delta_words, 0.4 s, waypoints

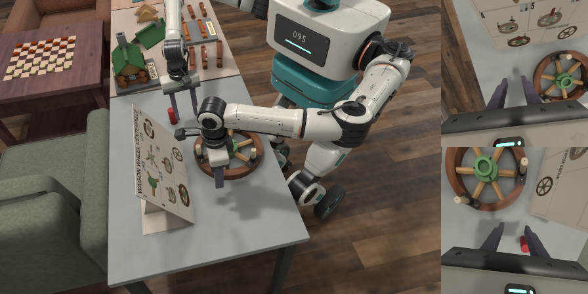R -166 816 848, 3 100 -7, -95 1 -30, 57. L -44 766 523, -1 100 -1, -19 0 98, 39. Base. Camera 910, -4 77 64, 100 5 0

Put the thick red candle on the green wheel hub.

R left 65 down 7 away 50 tipaway 4 cw 10 tipleft 1 L down 1 tipaway 0 B500500500
